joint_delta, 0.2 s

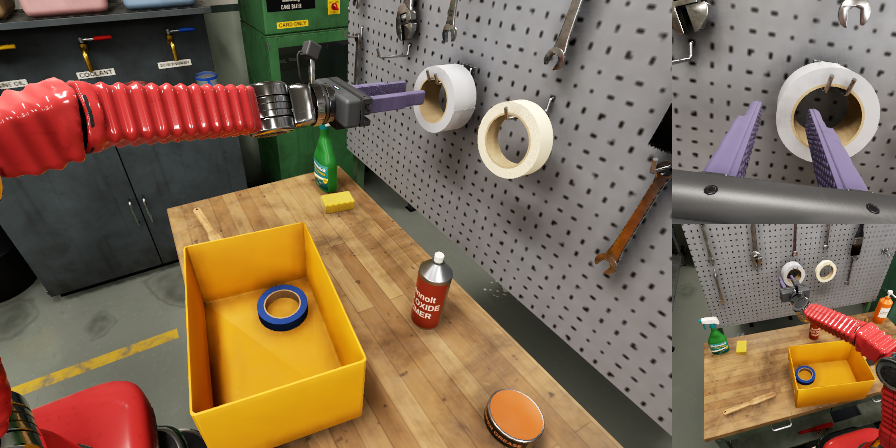R joints -21 13 91 63 -24 -60, 789 188 441, 100 0 -5, 0 -100 1, 48. Camera 353 -388 687, 35 71 -62, 90 -44 0

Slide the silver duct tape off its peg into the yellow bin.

R508528465500510498500
